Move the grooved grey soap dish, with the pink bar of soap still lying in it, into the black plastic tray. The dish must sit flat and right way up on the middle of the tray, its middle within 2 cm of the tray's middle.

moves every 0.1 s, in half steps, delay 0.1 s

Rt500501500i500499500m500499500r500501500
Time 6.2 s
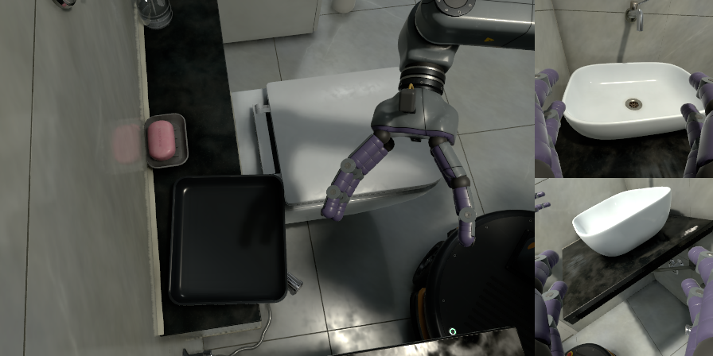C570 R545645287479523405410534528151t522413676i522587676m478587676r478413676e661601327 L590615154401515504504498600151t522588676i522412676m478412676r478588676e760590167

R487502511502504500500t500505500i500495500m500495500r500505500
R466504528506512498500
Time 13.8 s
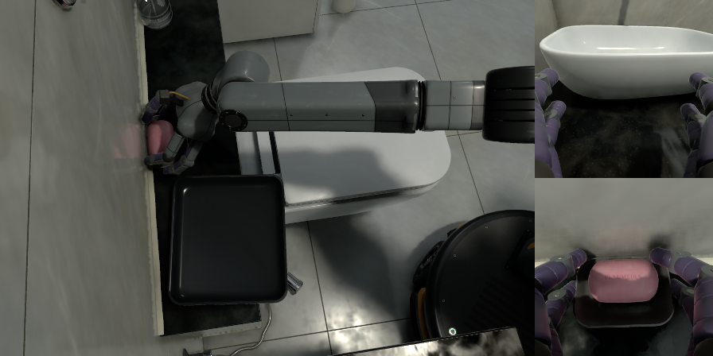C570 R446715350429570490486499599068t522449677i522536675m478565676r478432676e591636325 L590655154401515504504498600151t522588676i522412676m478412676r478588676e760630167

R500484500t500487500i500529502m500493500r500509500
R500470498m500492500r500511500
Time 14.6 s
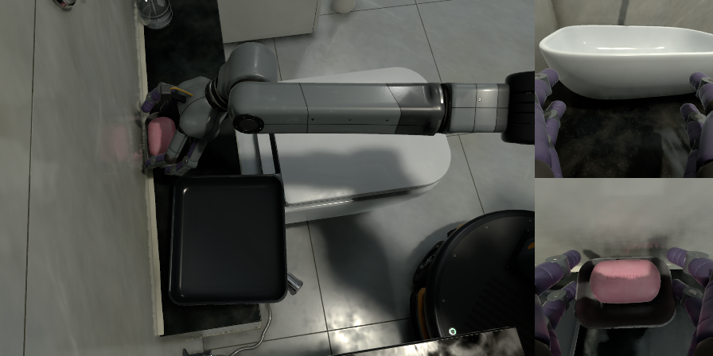C570 R450701343429570491486499599101t522440676i522561676m478568675r478434675e602641326 L590655154401515504504498600151t522588676i522412676m478412676r478588676e760630167

R561498414498500500500m500479500r500520500
R559498413m500478501r500521501
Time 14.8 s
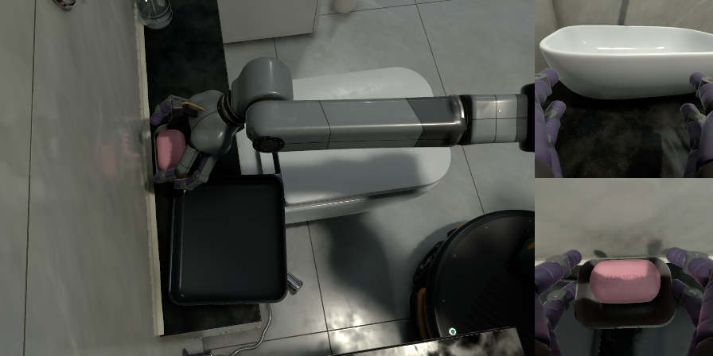C570 R457699334429570491487499599101t522441676i522560676m478567675r478434675e610644324 L590655154401515504504498600151t522588676i522412676m478412676r478588676e760630168

R560498412m500477501r500522501
R559500413m500475501r500524501
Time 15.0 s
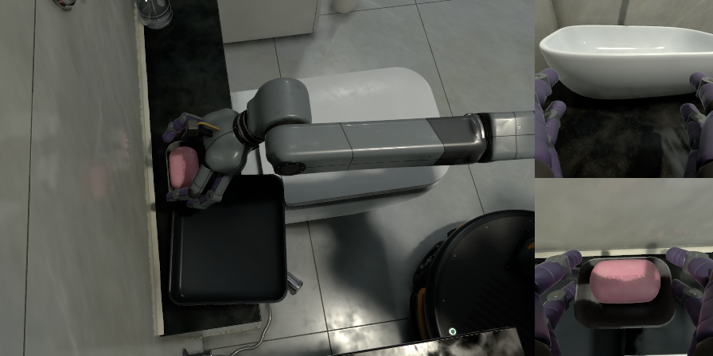C570 R463699325429570491487500599100t522441676i522560676m478567675r478434675e617648319 L590655154401515504504498600151t522588676i522412676m478412676r478588676e760630168

R557500417m500474500r500525500e558518462
R553500425m500473500r500527500e552512465
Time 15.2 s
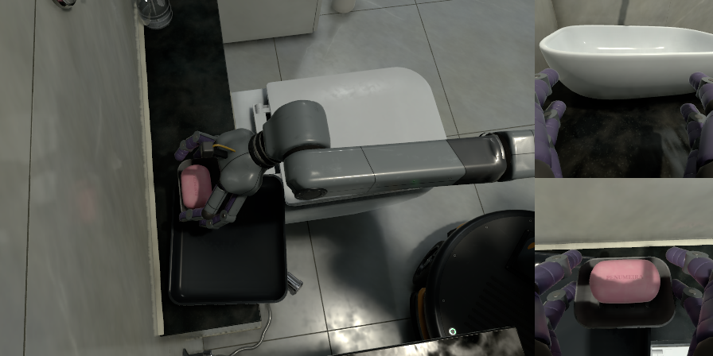C570 R470699315429570491487500599100t522441676i522560676m478567675r478433675e624651314 L590655154401515504504498600151t522588676i522412676m478412676r478588676e760630168

R546504435m500472500r500528500e544510467
R537508448m500470500r500529500e536508470
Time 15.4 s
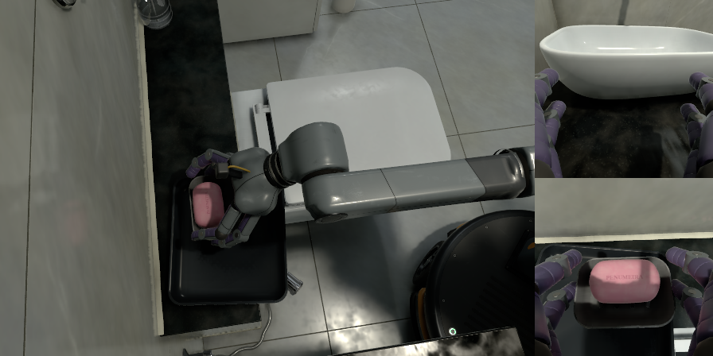C570 R475699307429570491487500599100t522441676i522560676m478567675r478433675e630652310 L590655154401515504504498600151t522588676i522412676m478412676r478588676e760630168

R524512463m500469500r500531500e523504479
R515514477m500468499r500532500
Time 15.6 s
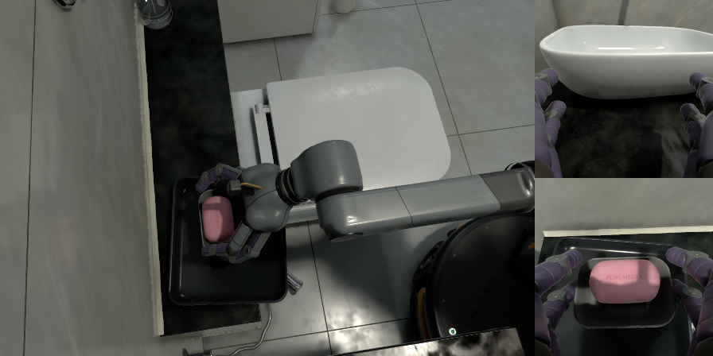C570 R480700301429570491487500599100t522441676i522560676m478566675r478433675e634653306 L590655154401515504504498600151t522588676i522412676m478412676r478588676e760630168

R509512489m500467499r500533500
Rm500466499r500535499
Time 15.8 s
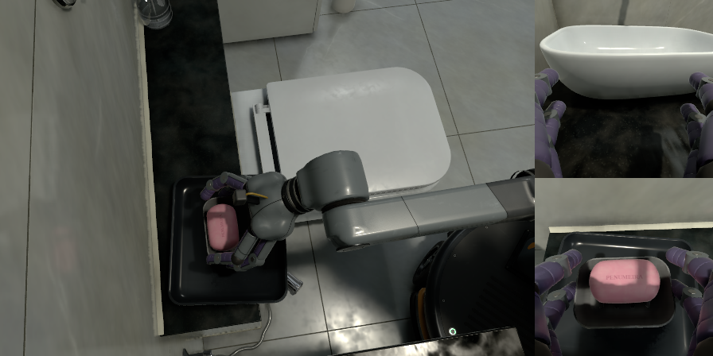C570 R481702298429570491487500599100t522441676i522560676m478566675r478434675e636653305 L590655153401515504504498600151t522588676i522412676m478412676r478588676e760630168

Rm500464499r500536499
Rm500463498r500537498
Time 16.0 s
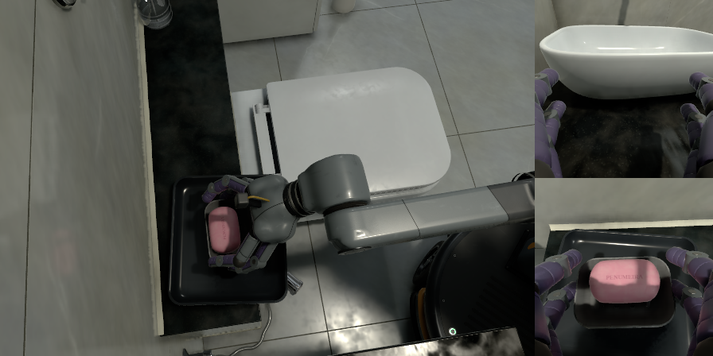C570 R481703298429570490487500599101t522441676i522560676m478566675r478434675e636653304 L590655154401515504504498600151t522588676i522412676m478412676r478588676e760630168

Rm500462498r500538498
Rm500461498r500540498
Rm500459498r500541498
R500506500m500458497r500542497
R500518498m500457497r500543497
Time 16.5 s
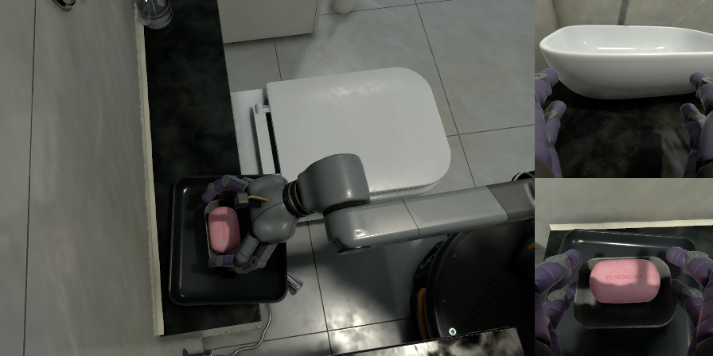C570 R481703298429570490487500599101t522441676i522560676m478566675r478434675e636653304 L590655154401515504504498600151t522588676i522412676m478412676r478588676e760630168

R500528498m500456497r500544497
R500532498m500455496r500545496
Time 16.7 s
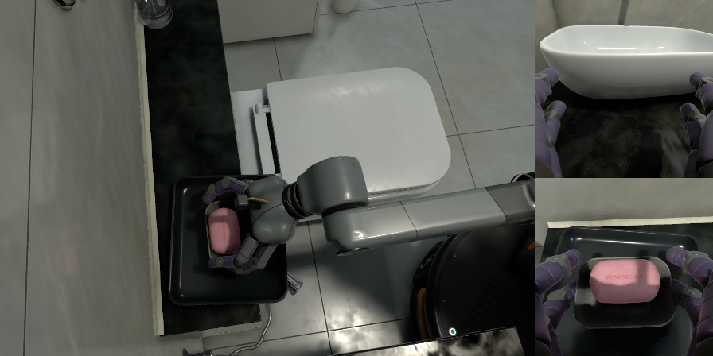C570 R481706298429570490487500599101t522441676i522560676m478566675r478434675e636654304 L590655154401515504504498600151t522588676i522412676m478412676r478588676e760630168

R500532498m500454496r500546496
R500526496m500452495r500547495
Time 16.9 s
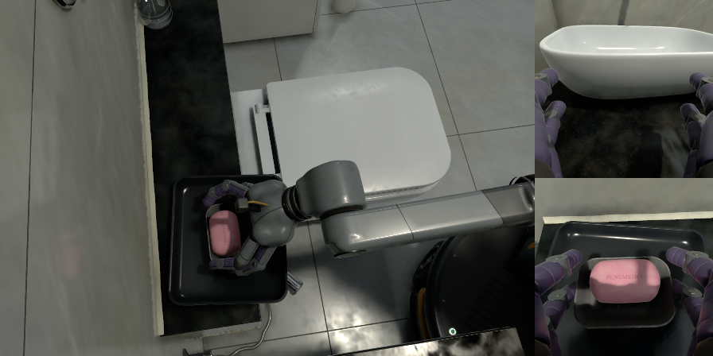C570 R481710297429570490487500599101t522441676i522560676m478566675r478434675e636654303 L590655154401515504504498600151t522588676i522412676m478412676r478588676e760630168

R502520498m500451495r500548495
R502514500m500450495r500549495
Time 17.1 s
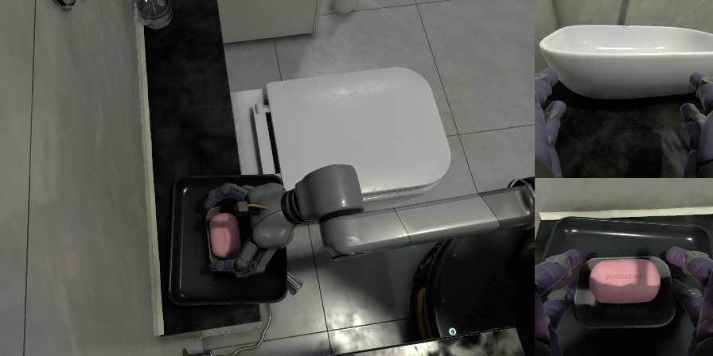C570 R481712297429570490487500599101t522441676i522560676m478566675r478434675e635654303 L590655154401515504504498600151t522588676i522412676m478412676r478588676e760630168

R500506500m500449494r500550494
Rr500551494
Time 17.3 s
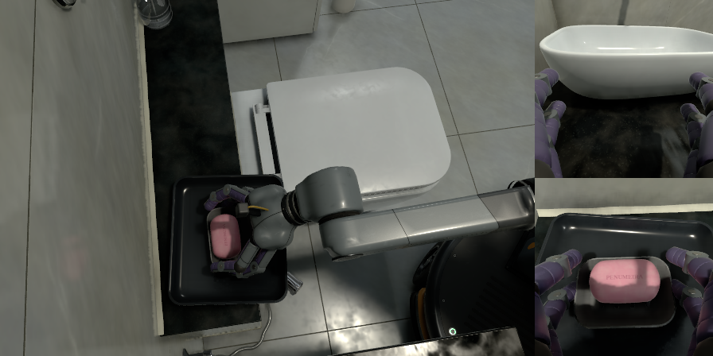C570 R481714297429570490487500599101t522441676i522560676m478566675r478434675e635654302 L590655154401515504504498600151t522588676i522412676m478412676r478588676e760630168

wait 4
Rt500489500i500510500m500459499r500541499
Rt500482500i500518500m500468504r500532504
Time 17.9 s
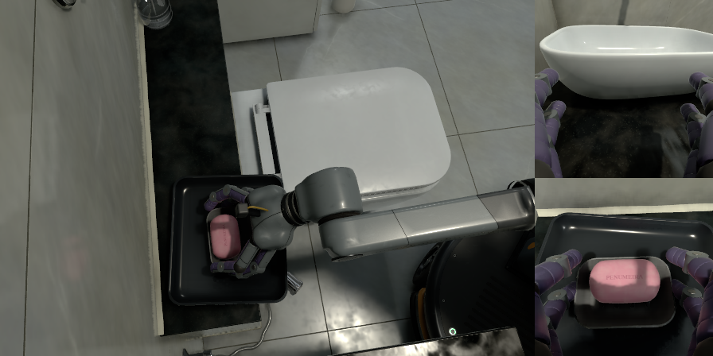C570 R481714297429570490487500599101t522441676i522560676m478566675r478434675e635654302 L590655154401515504504498600151t522588676i522412676m478412676r478588676e760630168

Rt500478500i500523500m500476508r500525508
Rt500484500i500516500m500479508r500521508
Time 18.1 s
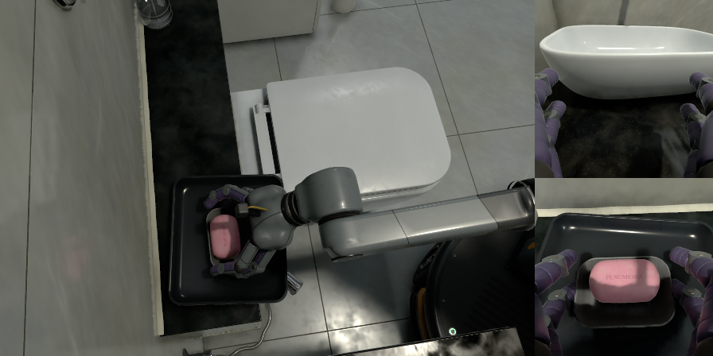C570 R481714297429570490487500599118t522431677i522568676m478566676r478434676e635654302 L590655154401515504504498600151t522588676i522412676m478412676r478588676e760630168

Rm500482506r500518506
Rm500485504r500515504
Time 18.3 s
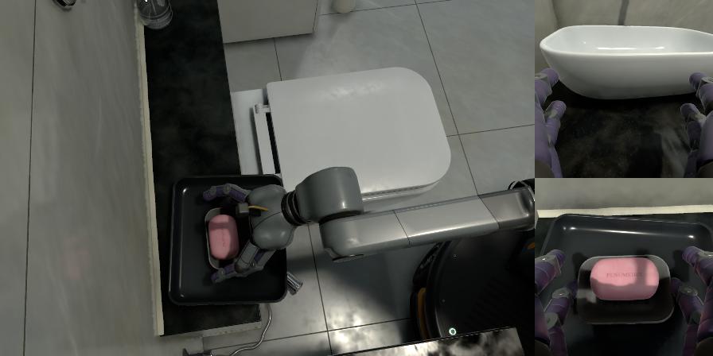C570 R481713297429569491487500599146t522418676i522583676m478567680r478433681e635654302 L590655154401515504504498600151t522588676i522412676m478412676r478588676e760630168

Rt500499499m500488502r500512502
Rt500501499m500491501r500509501
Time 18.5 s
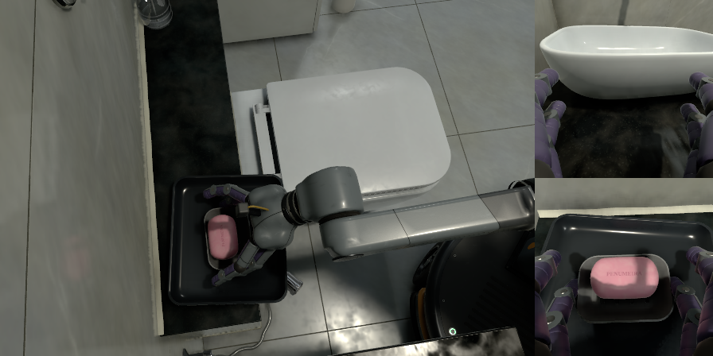C570 R481713297429570490487500599150t522415676i522585676m478568682r478432682e635654302 L590655154401515504504498600151t522588676i522412676m478412676r478588676e760630168

R502500500m500494501r500506500
R506490500t500501500m500497500r500503499
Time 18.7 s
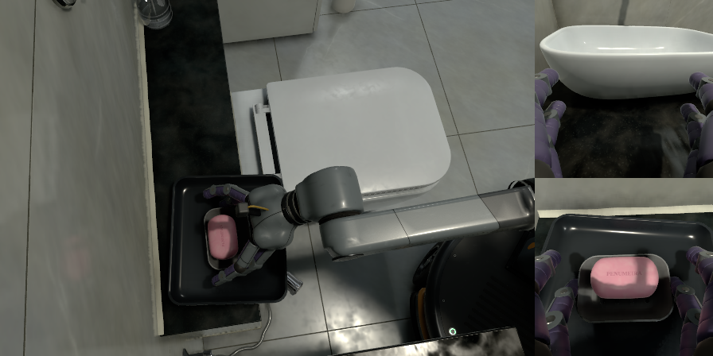C570 R481713297429570490487500599150t522415676i522585676m478568682r478432682e635654302 L590655154401515504504498600151t522588676i522412676m478412676r478588676e760630168

R512472503m500500499r500500499
R520448503m500503498r500497498e523496511
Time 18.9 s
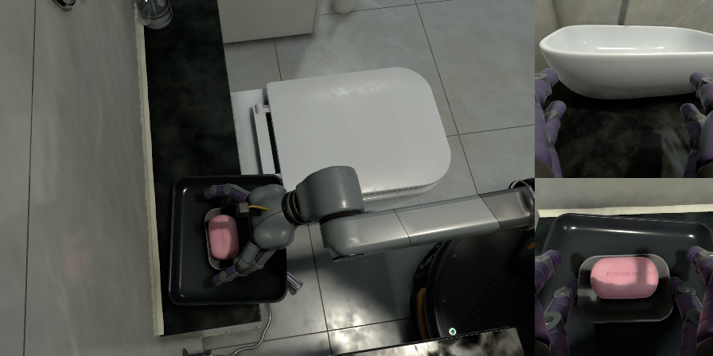C570 R482713297429570490487500599149t522416676i522585676m478569681r478431681e636654302 L590655154401515504504498600151t522588676i522412676m478412676r478588676e760630168

R532434504m500506498r500494498e535494514
R544428505m500507497r500493497e545494515
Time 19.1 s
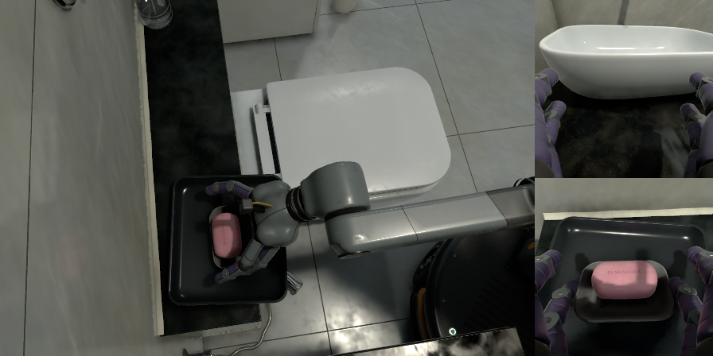C570 R484708297429570490487500599149t522416676i522585676m478571680r478430680e638654303 L590655154401515504504498600151t522588676i522412676m478412676r478588676e760630168

R556432507m500510497r500489497e555492513
R560434510m500509497r500490497e559488512
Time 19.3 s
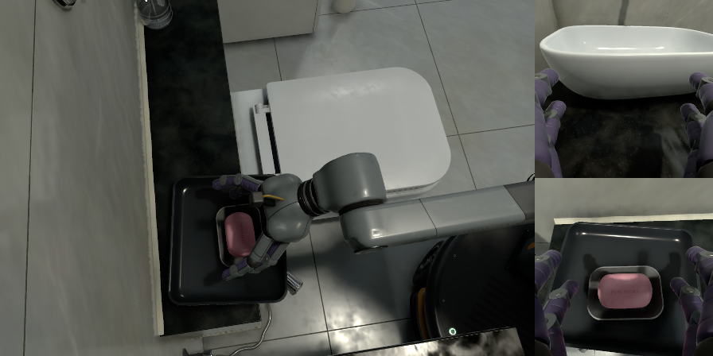C570 R489700298429569490487500599149t522416676i522585676m478574679r478426679e643653305 L590655154401515504504498600151t522588676i522412676m478412676r478588676e760630168

R558440510m500507498e556486509
R548452507e544488509
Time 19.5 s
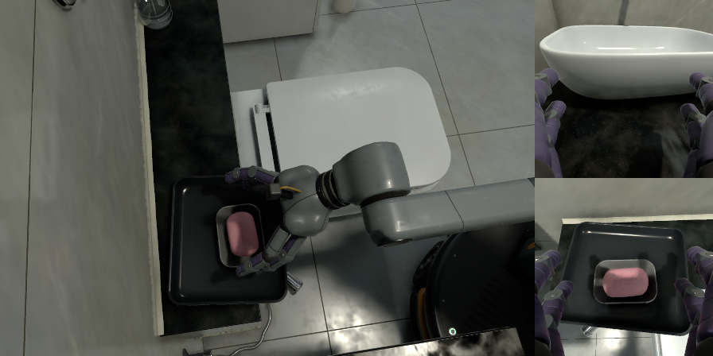C570 R495692299429569490487500599149t522416676i522585676m478580677r478419677e650652306 L590655154401515504504498600151t522588676i522412676m478412676r478588676e760630168

R532470504e530492506
R512488501e512496503
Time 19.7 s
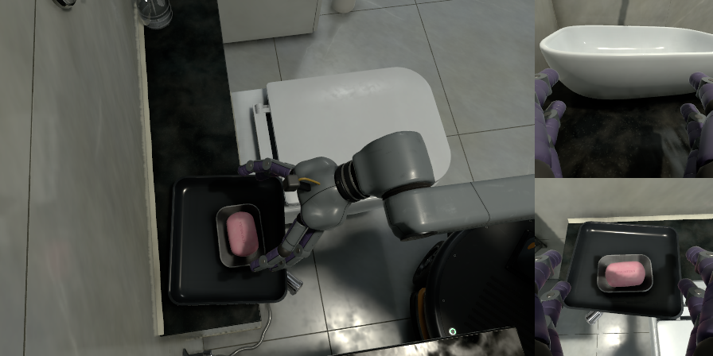C570 R501687300429569490487500599149t522416676i522585676m478583676r478417676e655650307 L590655154401515504504498600151t522588676i522412676m478412676r478588676e760630168

R502498500e502498500
hold
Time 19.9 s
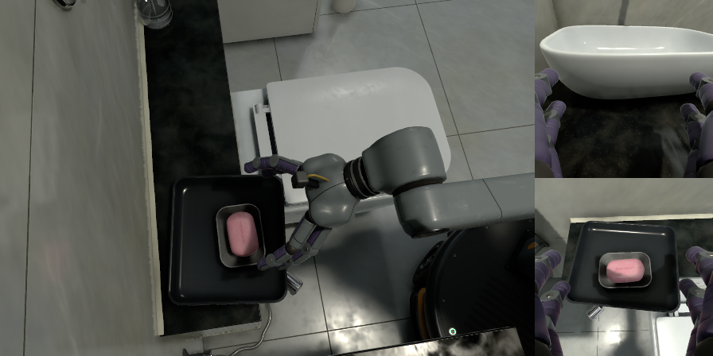C570 R502685300429569490487500599149t522416676i522585676m478583676r478417676e656650307 L590655154401515504504498600151t522588676i522412676m478412676r478588676e760630167

hold
R490522499
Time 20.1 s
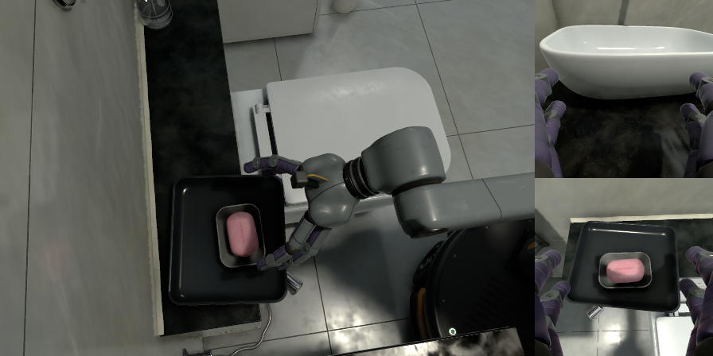C570 R502685300429570490487500599149t522416676i522585676m478583676r478417676e656650307 L590655154401515504504498600151t522588676i522412676m478412676r478588676e760630168

R478544499
R468560496
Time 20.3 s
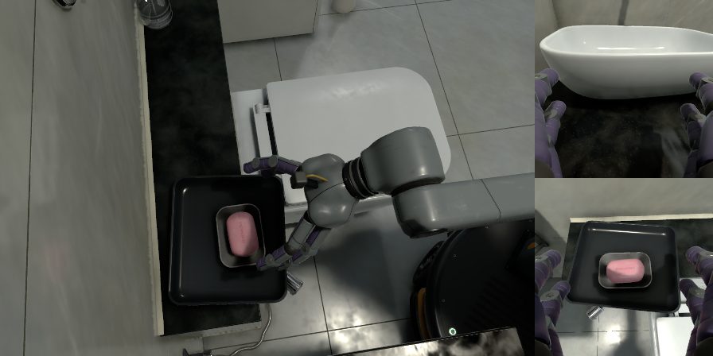C570 R502686300429570490487500599149t522416676i522585676m478583676r478416676e656650306 L590655154401515504504498600151t522588676i522412676m478412676r478588676e760630168

R462568496e466510494
R462572496e462510496
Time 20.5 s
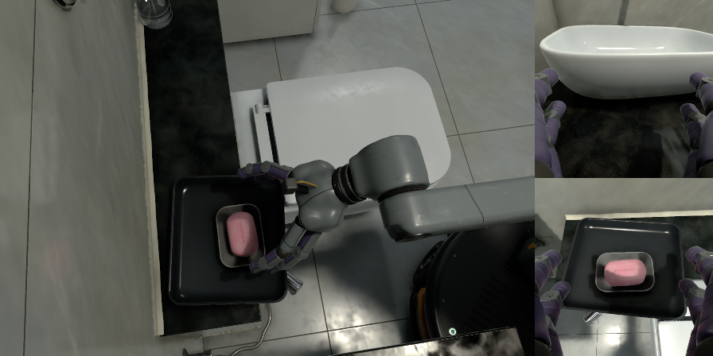C570 R498693299429570490487500599149t522416676i522585676m478583676r478416676e653651305 L590655154401515504504498600151t522588676i522412676m478412676r478588676e760630168

R464570496e462508492
R468560496e467506490
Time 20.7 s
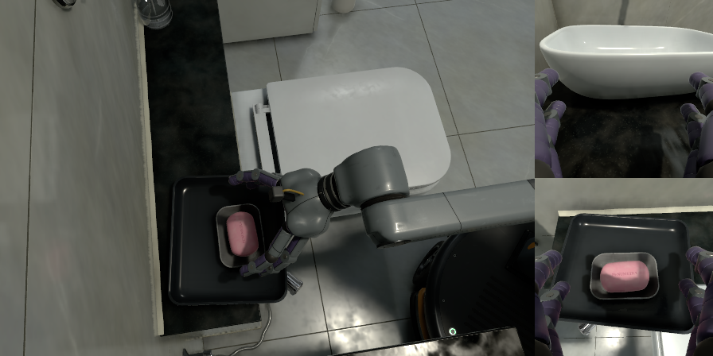C570 R494701299429570490486500599149t522416676i522585676m478583676r478416676e648652305 L590655154401515504504498600151t522588676i522412676m478412676r478588676e760630167

R474548496e472506492
R482534497e480504495
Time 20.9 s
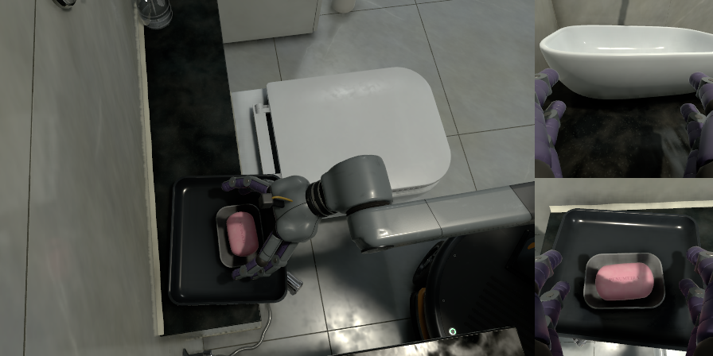C570 R490708299429570490486500599149t522416676i522585676m478583676r478416676e644653304 L590655154401515504504498600151t522588676i522412676m478412676r478588676e760630168

R490522499
R494510500
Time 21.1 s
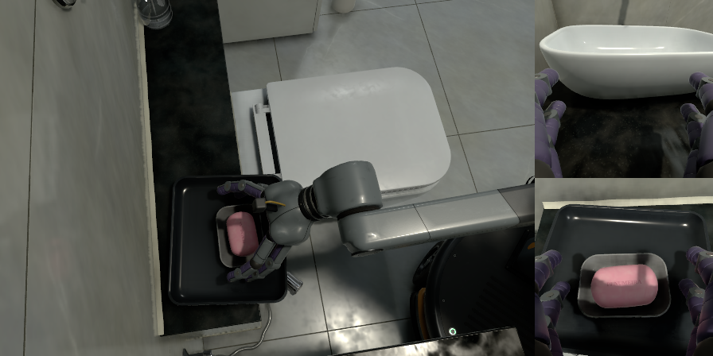C570 R488712298429570490486500599149t522416676i522585676m478583676r478416676e642653304 L590655154401515504504498600151t522588676i522412676m478412676r478588676e760630167

hold
hold
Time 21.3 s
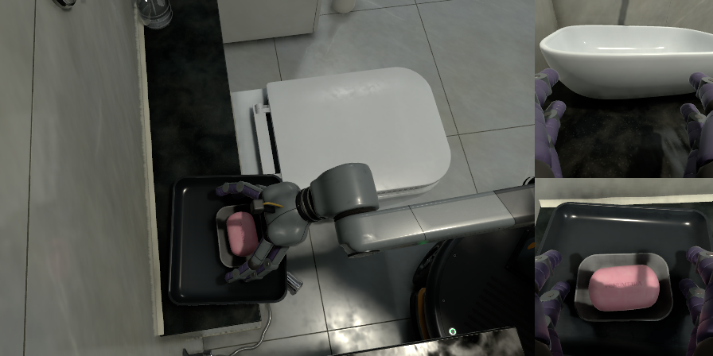C570 R487713298429570490487500599149t522416676i522585676m478583676r478416676e641653303 L590655154401515504504498600151t522588676i522412676m478412676r478588676e760630167

hold
Rt500510500i500492500m500492500r500508500
Rt500513500i500489500m500489500r500512500
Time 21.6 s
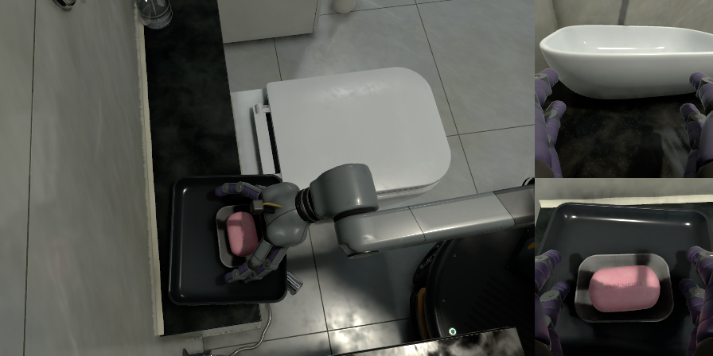C570 R487713298429570490487500599149t522416676i522584676m478583676r478417676e641653303 L590655154401515504504498600151t522588676i522412676m478412676r478588676e760630168

Rt500512500i500489500m500489500r500512500
Rt500507500i500490500m500490500r500511500
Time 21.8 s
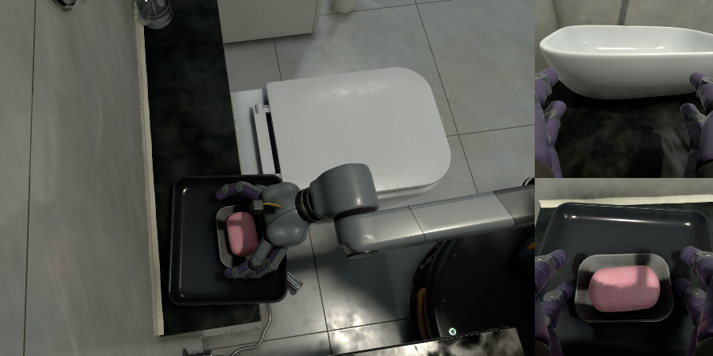C570 R487713298429570490487500599130t522427676i522576676m478575676r478426676e641653303 L590655154401515504504498600151t522588676i522412676m478412676r478588676e760630168

Rt500504500i500489500m500490500r500511500
Rt500503500i500489500m500489500r500504500
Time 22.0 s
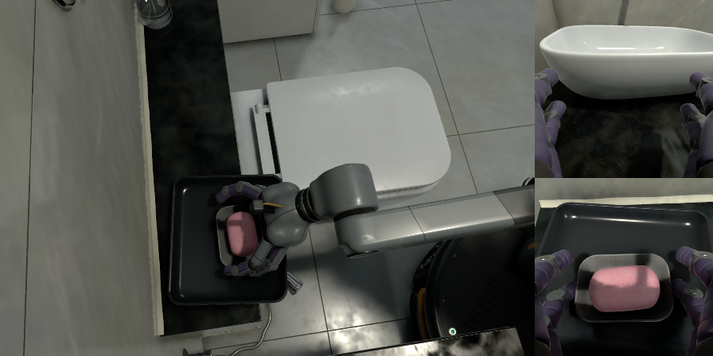C570 R487713298429570490487500599120t522431676i522570676m478569676r478431676e641653303 L590655154401515504504498600151t522588676i522412676m478412676r478588676e760630168

Rt500505500i500491500m500502500r500498500
Rt500507500i500496500
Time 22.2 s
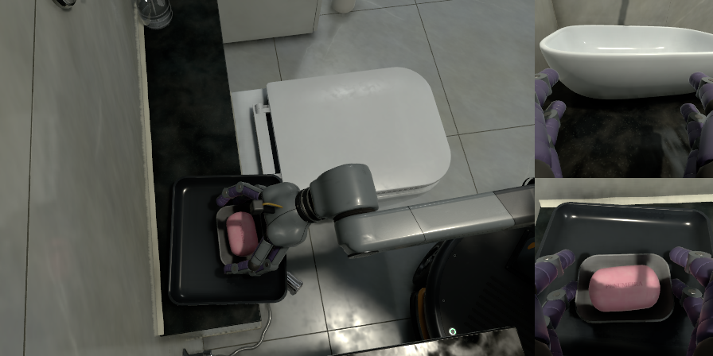C570 R487714298429570490487500599111t522433676i522563676m478568676r478431676e641653303 L590655154401515504504498600151t522588676i522412676m478412676r478588676e760630168

Rt500498500i500499500m500497500r500505501
Rt500503501i500489500m500484501r500517501
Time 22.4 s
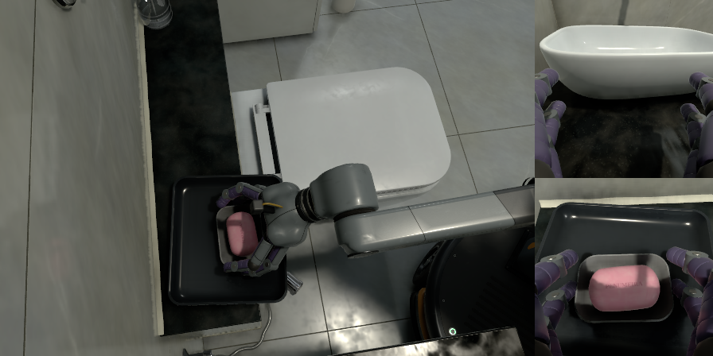C570 R487713298429570490487500599105t522437676i522561676m478570676r478429676e641653303 L590655154401515504504498600151t522588676i522412676m478412676r478588676e760630168

Rt500511501i500478499m500472500r500528500
Rt500519500i500471497m500465499r500535499
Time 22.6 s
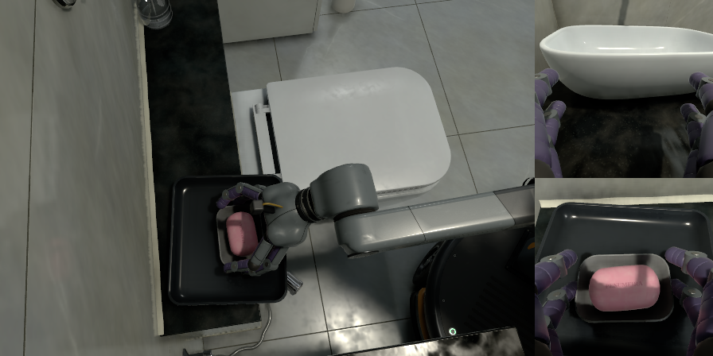C570 R487713298429570490487500599101t522436677i522556676m478567676r478432676e641653303 L590655154401515504504498600151t522588676i522412676m478412676r478588676e760630168

hold
Ri500489499r500534499
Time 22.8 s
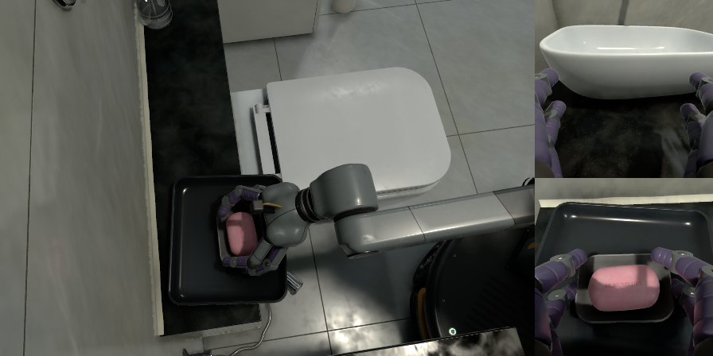C570 R487714298429570490487500599069t522449677i522538675m478567676r478433676e641653303 L590655154401515504504498600151t522588676i522412676m478412676r478588676e760630168

R500494500t500489499i500525502m500492500r500508500
R500488500m500491500r500509500
